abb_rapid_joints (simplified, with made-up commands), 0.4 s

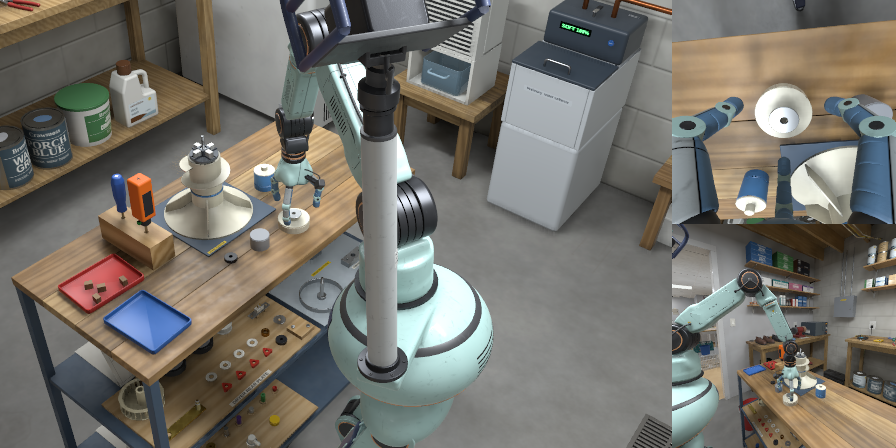R joints 40 43 109 8 25 -88, 350 -311 840, 0 0 -100, 76 65 0, 101, tips 0 -59 147, 51 29 147, -51 29 147. Torso joints 311. Base. Camera -331 1098 2045, 29 -72 -63, -92 -40 3
MoveAbsJ [40.4,42.7,108.7,8.1,25.1,-88.1], v10, fine, tool0;
g_MoveTo 101.5;
Set_thumb [0.0,-58.8,146.8];
Set_index [50.9,29.2,146.8];
Set_middle [-50.8,29.4,146.7];
Set_torso [310.6];
Set_base [0.0,0.0,0.0];

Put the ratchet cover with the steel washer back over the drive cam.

MoveAbsJ [40.2,46.1,107.8,8.9,22.6,-88.9], v80, fine, tool0;
g_MoveTo 100.4;
Set_thumb [0.0,-56.9,146.8];
Set_index [49.6,28.3,146.8];
Set_middle [-49.4,28.5,146.7];
Set_base [0.0,0.1,0.0];
